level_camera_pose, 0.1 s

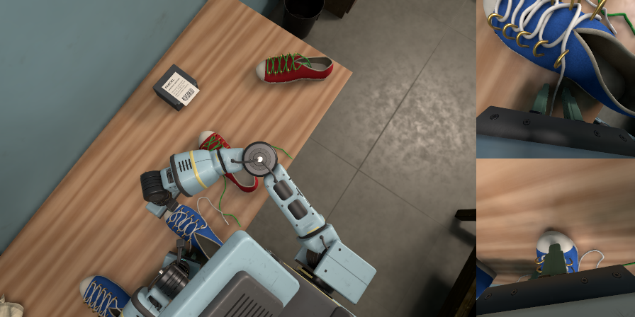R -216 1121 39, 6 96 -26, 56 19 80, 0. L -155 1150 -116, 9 96 26, 95 0 -32, 26. Base. Camera 1175, 1 98 19, 100 -1 0
R446780260506596474556519580000 L461787221509596526595500468026 B500500500

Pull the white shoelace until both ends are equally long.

R446781260
